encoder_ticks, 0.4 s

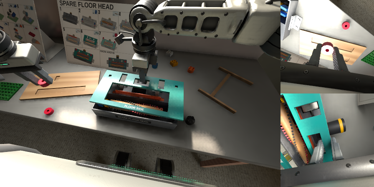R joints 94 5 -96 85 -86 85 -7, 421 49 106, 0 0 -100, 100 -7 0, 19. L joints 66 97 -56 136 91 -89 57, 303 361 157, 16 5 -99, -30 95 0, 28. Torso joints 325. Base. Head 9 55. Camera 112 12 427, 57 9 -81, 16 -99 0
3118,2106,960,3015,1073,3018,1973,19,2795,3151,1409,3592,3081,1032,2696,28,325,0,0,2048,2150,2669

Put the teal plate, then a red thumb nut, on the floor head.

3099,2085,950,2997,1062,3004,1955,0,2795,3152,1409,3592,3081,1033,2696,0,325,0,0,2048,2152,2668
